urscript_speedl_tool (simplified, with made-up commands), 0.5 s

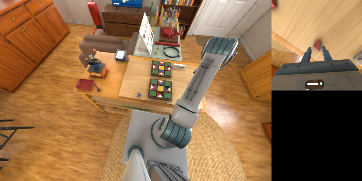R 551 697 489, -1 100 0, -58 0 81, 38. Base. Camera 756, 0 88 48, 100 0 0

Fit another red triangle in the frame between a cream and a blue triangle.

speedl(in_tool([0.002, -0.002, 0.026, 0.01, 0.00, 0.01]), a=5)
rq_move(168)
set_base([0.000, 0.000, 0.000])
